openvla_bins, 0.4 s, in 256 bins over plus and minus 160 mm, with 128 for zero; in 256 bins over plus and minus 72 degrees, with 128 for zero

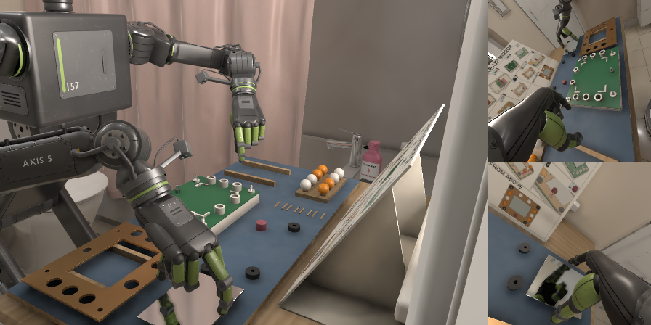R -74 178 583, -2 94 33, 84 19 -51, 96, tips 15 -12 123, 23 102 126, 6 106 125, -10 40 66, -22 39 60. L -10 -24 997, -2 94 34, -14 -34 93, 33, tips 15 -14 124, 16 -79 125, 7 -43 74, -10 -40 66, -21 -40 59. Base. Camera 423, 3 -94 -34

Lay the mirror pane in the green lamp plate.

129 143 134 128 128 128 255 128 128 128 128 128 128 128 128 128 128 128 128 128 128 128 128 128 128 128 128 128 86 128 128 128 128 128 128 128 128 128 128 128 128 128 128 128 128 128 128
